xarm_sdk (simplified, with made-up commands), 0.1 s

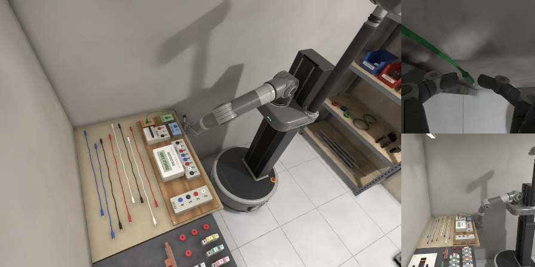R 535 -367 650, 18 -71 -68, -96 4 -29, 29, tips 0 -27 158, 30 125 157, 0 25 160, -30 125 157. Base. Camera 958 675 1952, -34 -55 -76, -91 41 11
arm.set_servo_cartesian([534.9, -367.2, 650.2, -156.9, -41.9, -108.5])
arm.set_gripper_position(164)
arm.move_thumb(0.0, -27.3, 158.3)
arm.move_index(30.3, 124.5, 156.8)
arm.move_middle(0.0, 25.4, 160.1)
arm.move_ring(-30.3, 124.7, 156.9)
base.move(0.0, 0.0, 0.0)

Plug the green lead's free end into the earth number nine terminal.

arm.set_servo_cartesian([534.8, -367.5, 650.3, -156.9, -41.9, -108.5])
arm.set_gripper_position(149)
arm.move_thumb(0.0, -24.4, 158.3)
arm.move_index(30.3, 124.2, 157.1)
arm.move_middle(0.0, 23.0, 160.1)
